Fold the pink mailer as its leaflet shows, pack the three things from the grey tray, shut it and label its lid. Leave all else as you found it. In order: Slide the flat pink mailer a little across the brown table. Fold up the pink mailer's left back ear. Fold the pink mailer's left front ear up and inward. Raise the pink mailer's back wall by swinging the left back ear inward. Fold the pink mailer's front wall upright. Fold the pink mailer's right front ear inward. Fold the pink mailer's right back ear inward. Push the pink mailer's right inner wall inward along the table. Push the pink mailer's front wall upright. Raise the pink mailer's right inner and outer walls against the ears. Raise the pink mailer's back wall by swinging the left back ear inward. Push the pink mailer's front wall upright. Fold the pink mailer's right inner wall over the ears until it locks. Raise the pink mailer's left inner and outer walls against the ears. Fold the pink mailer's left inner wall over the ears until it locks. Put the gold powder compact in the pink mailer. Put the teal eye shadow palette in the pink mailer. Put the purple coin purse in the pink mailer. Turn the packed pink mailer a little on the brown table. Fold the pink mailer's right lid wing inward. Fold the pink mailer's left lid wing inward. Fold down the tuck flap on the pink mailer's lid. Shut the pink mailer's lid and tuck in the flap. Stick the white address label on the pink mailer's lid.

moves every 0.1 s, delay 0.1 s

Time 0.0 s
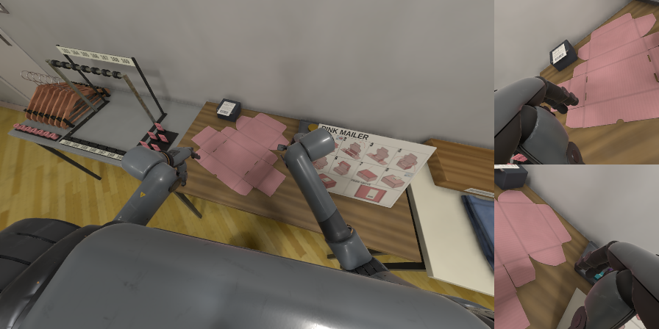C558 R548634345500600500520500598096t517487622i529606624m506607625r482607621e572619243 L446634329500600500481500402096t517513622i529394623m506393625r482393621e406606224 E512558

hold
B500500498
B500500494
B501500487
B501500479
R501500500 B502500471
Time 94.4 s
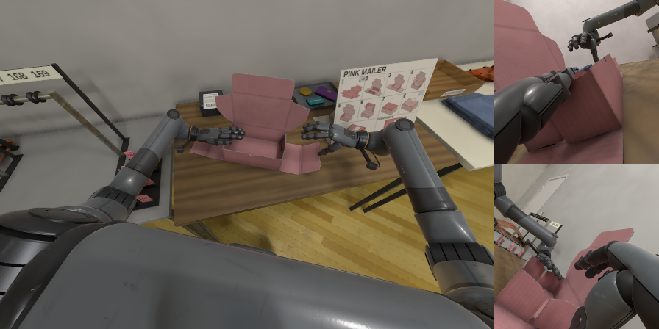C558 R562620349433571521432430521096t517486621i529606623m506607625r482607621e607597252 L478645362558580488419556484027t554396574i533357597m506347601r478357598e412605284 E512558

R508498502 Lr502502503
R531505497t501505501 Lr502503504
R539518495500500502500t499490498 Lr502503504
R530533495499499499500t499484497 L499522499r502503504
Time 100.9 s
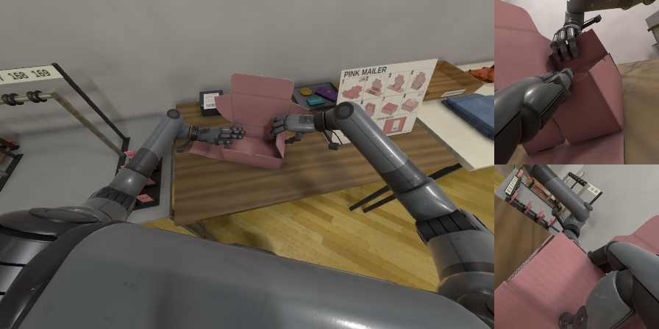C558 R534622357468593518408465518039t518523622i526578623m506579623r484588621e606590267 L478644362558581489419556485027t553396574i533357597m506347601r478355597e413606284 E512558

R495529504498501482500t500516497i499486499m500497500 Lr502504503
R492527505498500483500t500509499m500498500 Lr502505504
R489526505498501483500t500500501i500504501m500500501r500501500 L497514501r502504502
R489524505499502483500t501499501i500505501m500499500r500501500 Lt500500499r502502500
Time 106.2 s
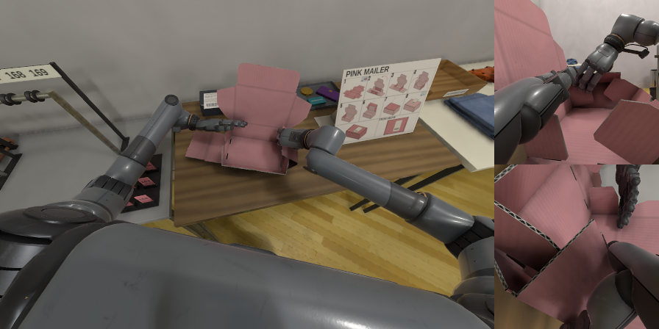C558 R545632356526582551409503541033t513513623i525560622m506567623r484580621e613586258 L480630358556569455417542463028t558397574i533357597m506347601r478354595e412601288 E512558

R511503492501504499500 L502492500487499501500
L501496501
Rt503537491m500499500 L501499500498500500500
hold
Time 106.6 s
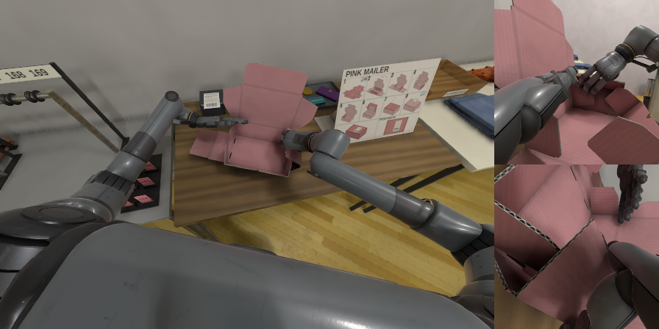C558 R548632354529582550411504545033t513513623i525560622m506567622r484580621e614586254 L480627358556562445417535456028t558397574i533357597m506347601r478354595e412599290 E512558

hold
R501502500t501519498i500498500m500499500r500497500 L499498494503500499500
R500502500t500501500i500499500m500499500r500499500 L497497489505499498500
Rt500499500i500501500m500501500r500501500 L497504489504499498500
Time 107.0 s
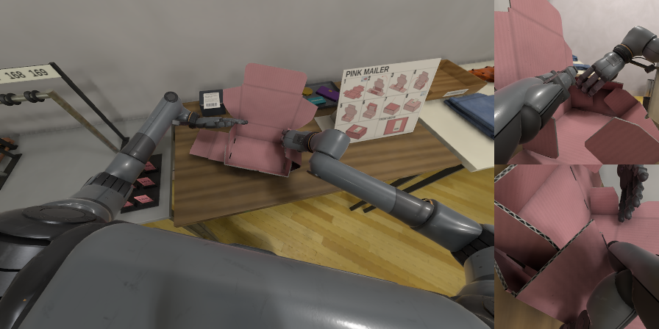C558 R548632354529582550411504545034t513512623i525560622m506567622r484580621e614586254 L480626356556563446418537457028t558397574i533357597m506347601r478354595e412600289 E512558

R499501500t500501500 L498514493502500499500
Rt500502500m500502500r500502500 L498519495
R499500500t500501500i500502500m500503500r500503500 L499519496501500499500
R498500500t501497500i501513502m500510501r499509500 L501518493r500501501e500504494
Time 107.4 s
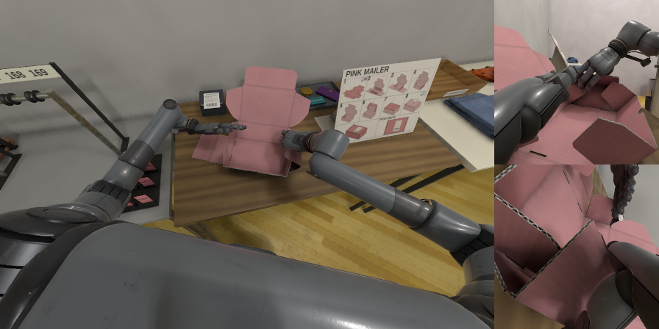C558 R547632354529582550411504545039t513508623i525561622m506568622r484582621e614586254 L479632353558564449419539457028t558397574i533357597m506347601r478353595e410602285 E512558

R498500500501500500500t503501500i502517502m500508501r499506500 L502518491502500499500r500501500e499504493
R498499500t504497500i502525502m500512502r499509500 L504517490503499498500
R498498499t504501500i502519500m500507501r500502500 L506515491504499498500r500501501
R497494497t504496500i502520499m500510501r499506500 L504510494
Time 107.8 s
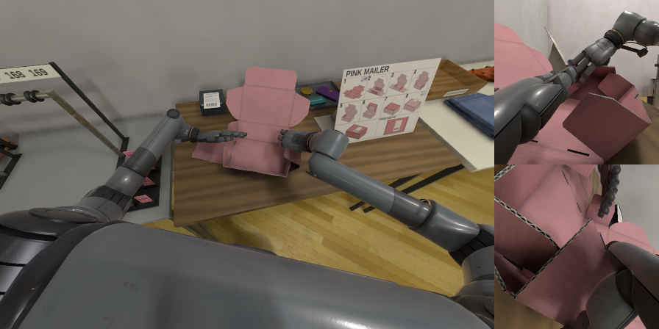C558 R547631354529581551411503545058t515506623i527582624m506579624r484590621e614587254 L481639350560564452420543458028t558397574i533357597m506347601r478355595e411604282 E512558

R496491496t502499500i500503500m500505500r500502500 L502503498
R495490496t500494500i500501501m500509500r499507500
R495489495t499498500i500495501m500504500r500503500
R495490495t499494500i500502501m500508500r499506500
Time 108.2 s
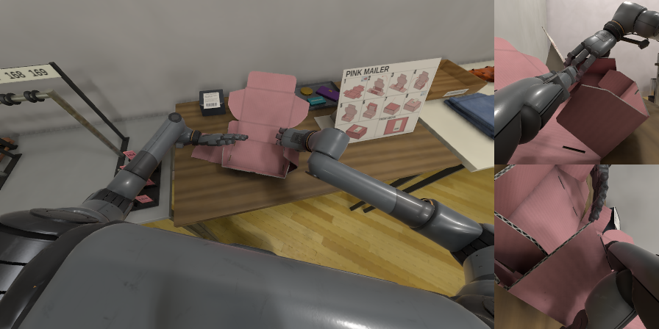C558 R545628352528581551411503545070t518503623i528591624m506588624r483596621e614586254 L481641349560564453420544459028t558397574i533357597m506347601r478355597e411605280 E512558

R496492496t499498500r500502500
R498495498r500501500
Rr500497500
Rr500496500
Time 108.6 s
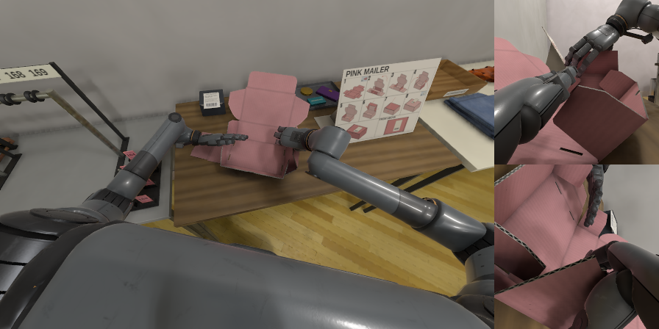C558 R543625351529581551411503545078t517499623i528593625m506594624r483598621e615585254 L481641349560564453420544459028t558397574i533357597m506347601r478355597e411605280 E512558

hold
Rr500498500
hold
R500500499 L500500499
R500499497 L499499497
R500498496 L499498497
hold
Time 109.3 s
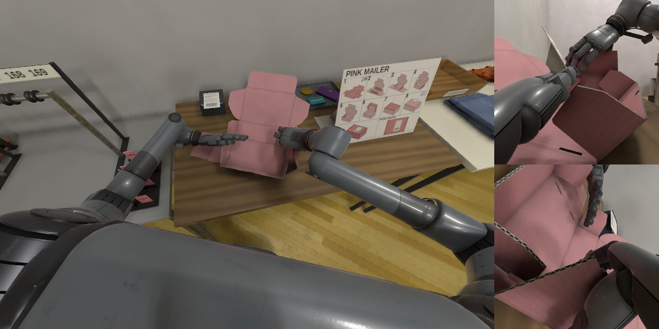C558 R543625350529581551411503545077t517500623i528593625m506594624r483595621e615585254 L481641348560565453420544459028t558397574i533357597m506347601r478355597e411605280 E512558

hold
L500500500
hold
R500494500t500499500i500501500m500501500 L499494499
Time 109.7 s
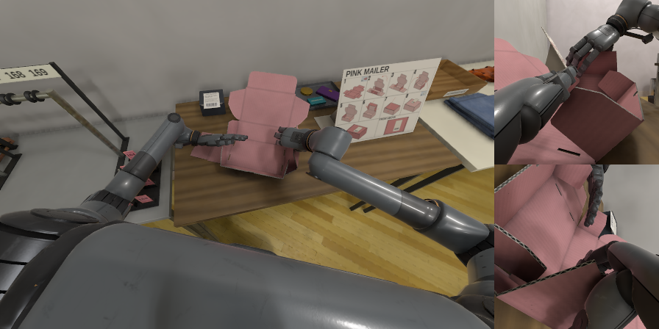C558 R543624350529581551411503545077t517500623i528593625m506594624r483595621e615585254 L481640348560565453420544459028t558397574i533357597m506347601r478355597e410605279 E512558

R500478500 L497481498
R498463500t500498500i500502500r500501500 L495468500499500500500
R494456500498500502500t500499500m500501500 L493461506496500501500
R489461500494501504500t500499500m500501500r500502500 L493463516493500503500
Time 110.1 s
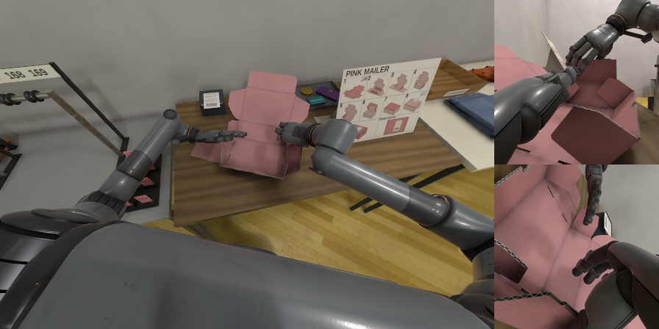C558 R543616350529581551411503545079t517499623i528595625m506595624r483595621e616581256 L480633348560564452420543458028t558397574i533357597m506347601r478356597e408604278 E512558

R480479500489502507500 L495473529489500505500
R473495500486502510500t500499500i500501500m500502500 L498484536486500506500
R471501501485502511500r500501500 L499489537486500506500
R472502500486502511500t500499500i500502500r500501500 L499492529489500505500
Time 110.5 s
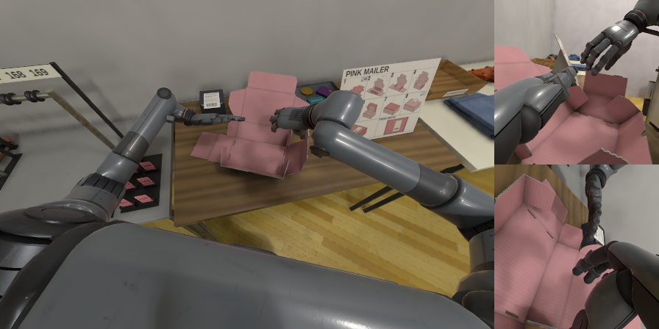C558 R535606349521590539412501547082t516497623i528596625m506596624r483596621e614578264 L478621358556560443418531453028t558397574i533357597m506347601r478356597e409597290 E512558

R472502499486502510500m500501500 L499495515
R471503498486502511500t500498500m500501500r500502500 L500498503499500501500
R470507498486502511500
R472513500487502510500i500501500m500502500
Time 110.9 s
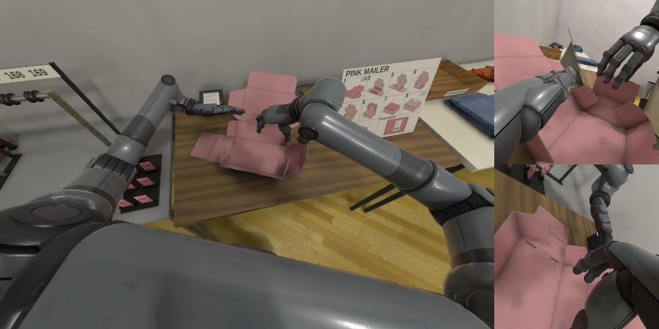C558 R522607348507598518413497550085t516496623i528598625m506597624r483597621e607580273 L477618365553556437416523450028t558397574i533357597m506347601r478356597e414593299 E512558

R479520501490501508500
R486526500493501505500t501499500i500501500r500501500
R492530499m500501500
R496530500t500498500i500501500m500501500r500502500
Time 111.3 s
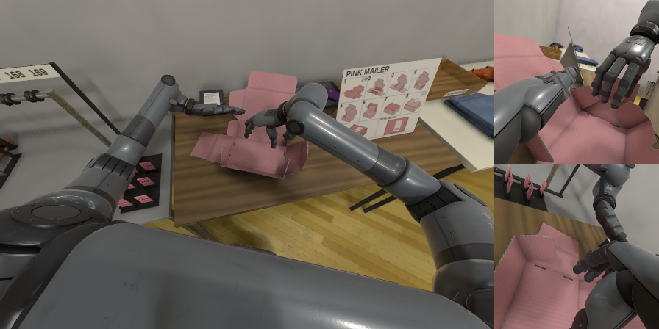C558 R512616348496600502415495552088t516495623i528599625m506599625r483599621e600585276 L477618365553557437416523450028t558397574i533357597m506347601r478356597e414593298 E512558

R498530500500500501500 L500500500
R498530500i500501500m500502500
R498530501i500501500r500501500
R498530500t500499500i500501500r500501500
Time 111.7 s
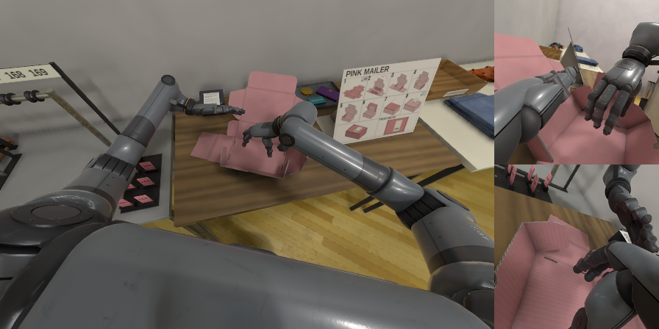C558 R511629348495600501415495552091t517493623i528600625m506600625r483600621e598590274 L477618365553557437416523450028t558397574i533357597m506347601r478356597e414593299 E512558

R498530500i500501500m500501500
R499526500r500501500
R500514500
hold
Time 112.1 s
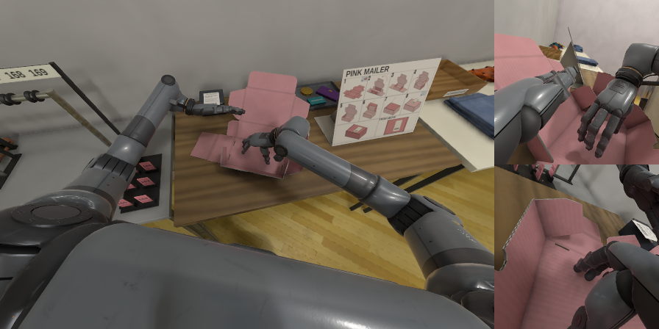C558 R510641348495600501415495552093t516491623i529602625m506602625r483601621e596594272 L477618365553557437416523450028t558397574i533357597m506347601r478356597e414593299 E512558

hold
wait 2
R500501500
R500506500
R500511500
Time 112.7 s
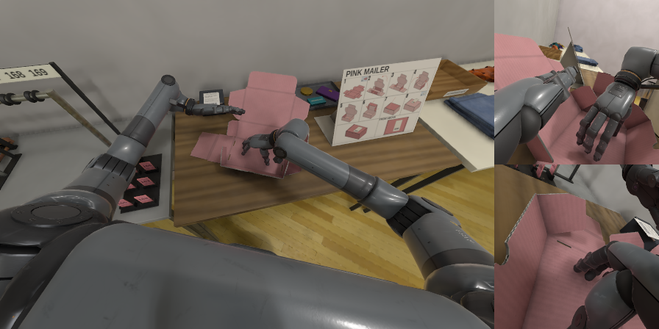C558 R510642348495600501415495552093t516492623i529602625m506602625r482602621e595594272 L477618365553557437416523450028t558397574i533357597m506347601r478356597e414593299 E512558

R500514500
R501517500
R502519499500500500500t501503501
R504520499t501501500
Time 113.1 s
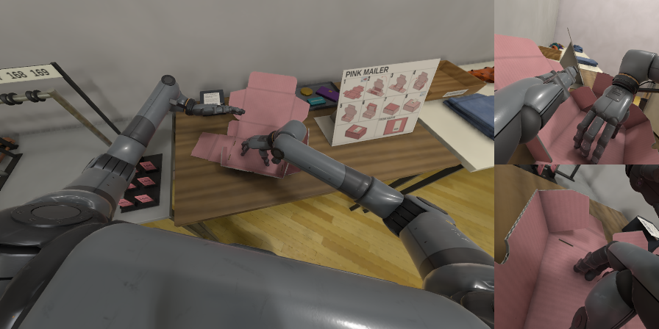C558 R509644349496600502415495552096t516487622i529602625m506601624r482602621e594595273 L477618366553557437416523450028t558397574i533357597m506347601r478356597e414593300 E512558

Rt501509503i500496501m500498501
Rt501517504i499491502m500496501
Rt501523505i499490502m500495501
Rt501522505m500496501
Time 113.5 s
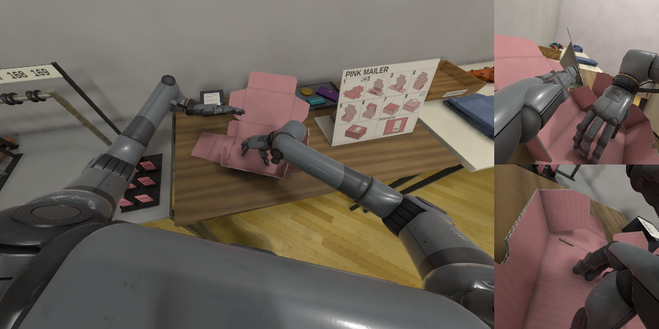C558 R509644350496600502415496552095t516487622i528597626m506601624r482602621e594595273 L477618366553557437416523450028t558397574i533357597m506347601r478356597e414593300 E512558

R504520499 L502508506
R504521499 L504524512500501500500
Rt501517504i500498500 L504533512501501500500
R504520499t501513503i501500500m500496501 L503528502502501499500
